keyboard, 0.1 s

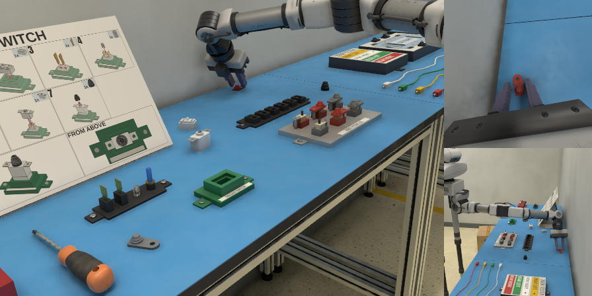R 25 357 1308, 29 80 52, 87 1 -50, 30. Base. Camera 379, -2 40 92, 100 6 0

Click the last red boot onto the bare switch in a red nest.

> f1 w1 x4
